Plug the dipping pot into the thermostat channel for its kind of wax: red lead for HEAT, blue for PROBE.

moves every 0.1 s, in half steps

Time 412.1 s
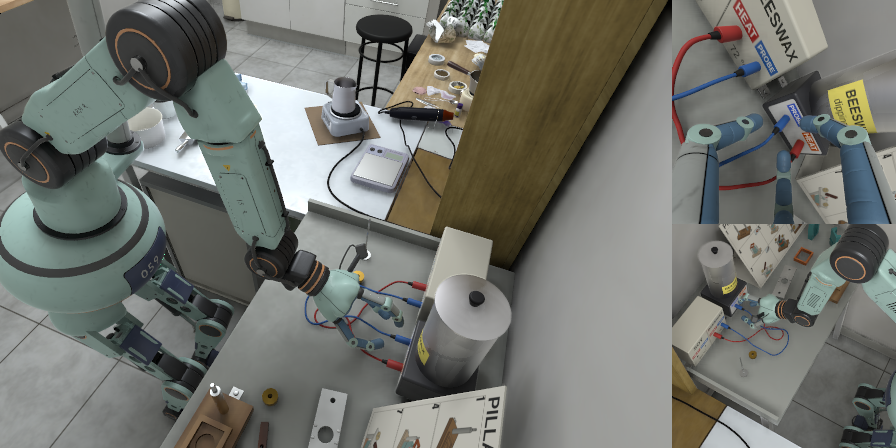C547 R531667348582551474498457410049t500465646i526515647m471516646e455554374

R450440520502502506500t500505500m502499500
R441436525501502504500m503499500
R443444524
R449456522
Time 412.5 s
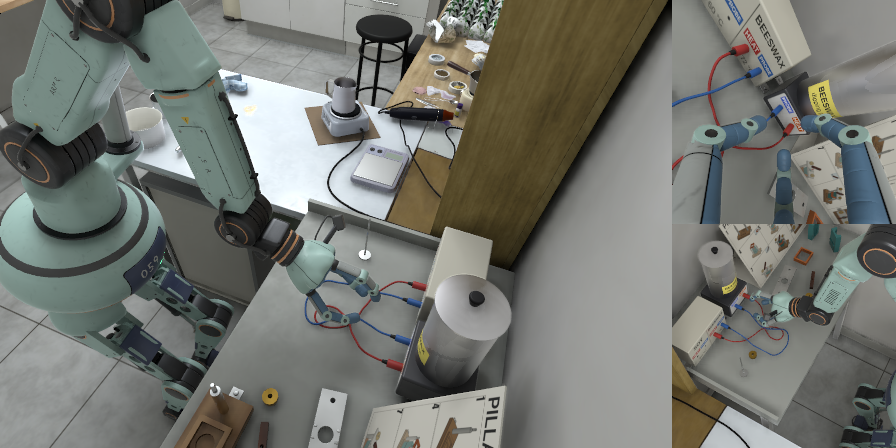C547 R518654353581553473497458409045t500469646i526515647m474515646e442540380

R464468515
R477480510
R490492503
R497498500
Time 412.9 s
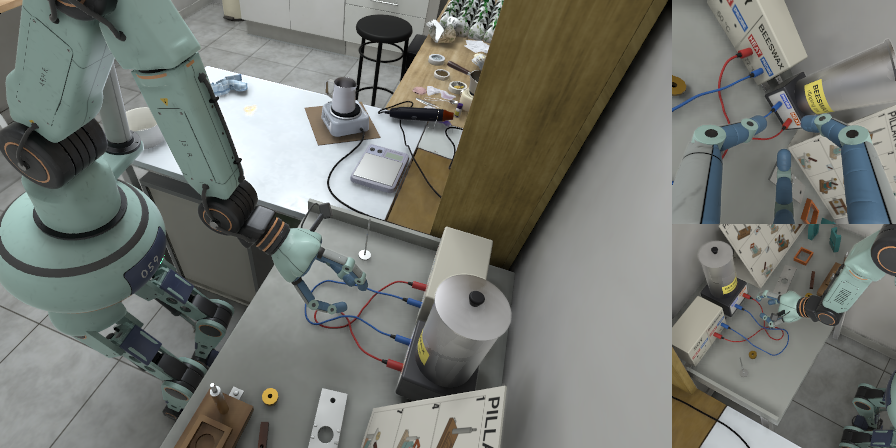C547 R514650354580553473497458409045t500469646i526515647m474515646e437535382

hold
hold
hold
hold
